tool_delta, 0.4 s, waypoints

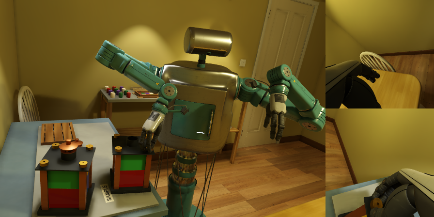R -2 405 802, 0 100 0, -55 0 -83, 15, tips 12 32 124, 25 61 125, 5 64 124. L 433 284 801, 0 100 0, 16 0 99, 96, tips 15 12 123, 21 -106 124, 4 -106 125. Base. Camera 1384, 3 29 96, 99 -11 0

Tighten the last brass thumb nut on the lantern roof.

R500500500500500506485t512530487i496486495m500486493 L500500500 B500500500
